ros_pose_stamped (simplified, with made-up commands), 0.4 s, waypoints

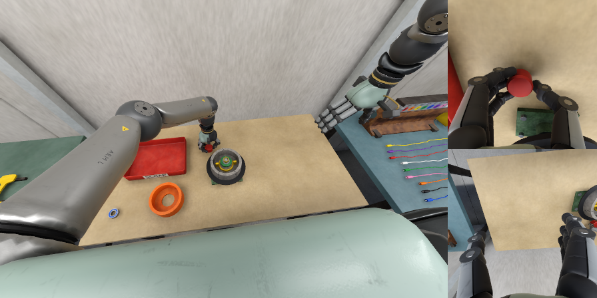R 427 -456 365, 0 0 -100, 0 100 0, 126, tips 0 -75 145, 23 74 147, 0 74 147, -23 74 147. L 614 7 34, 0 2 -100, 0 -100 -2, 37, tips 0 24 144, 23 -19 145, 0 -31 147, -23 -18 145. Base. Head -7 56. Camera 126 -13 739, 55 -7 -83, -13 -99 0
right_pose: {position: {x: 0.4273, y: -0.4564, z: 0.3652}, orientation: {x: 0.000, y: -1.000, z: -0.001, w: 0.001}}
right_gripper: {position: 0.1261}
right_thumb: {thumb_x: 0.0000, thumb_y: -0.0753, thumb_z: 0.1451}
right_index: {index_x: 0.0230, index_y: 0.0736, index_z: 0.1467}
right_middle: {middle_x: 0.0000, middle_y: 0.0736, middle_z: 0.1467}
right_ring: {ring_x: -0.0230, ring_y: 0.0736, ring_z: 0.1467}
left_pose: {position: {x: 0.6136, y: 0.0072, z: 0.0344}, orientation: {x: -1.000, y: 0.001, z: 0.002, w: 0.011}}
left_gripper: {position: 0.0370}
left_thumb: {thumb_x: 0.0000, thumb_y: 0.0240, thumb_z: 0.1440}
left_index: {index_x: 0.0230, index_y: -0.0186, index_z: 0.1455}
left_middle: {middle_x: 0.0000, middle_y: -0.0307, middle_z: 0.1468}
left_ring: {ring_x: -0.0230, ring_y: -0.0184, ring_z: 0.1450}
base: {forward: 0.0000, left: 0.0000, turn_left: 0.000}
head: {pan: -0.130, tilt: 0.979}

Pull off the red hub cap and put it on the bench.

right_pose: {position: {x: 0.4274, y: -0.4556, z: 0.3654}, orientation: {x: 0.000, y: -1.000, z: -0.001, w: 0.001}}
left_pose: {position: {x: 0.6140, y: 0.0071, z: 0.0209}, orientation: {x: -1.000, y: 0.001, z: -0.002, w: 0.013}}
left_gripper: {position: 0.0225}
left_thumb: {thumb_x: 0.0000, thumb_y: -0.0122, thumb_z: 0.1245}
left_index: {index_x: 0.0230, index_y: -0.0025, index_z: 0.1399}
left_middle: {middle_x: 0.0000, middle_y: 0.0006, middle_z: 0.1367}
left_ring: {ring_x: -0.0230, ring_y: -0.0033, ring_z: 0.1398}
head: {pan: -0.132, tilt: 0.977}
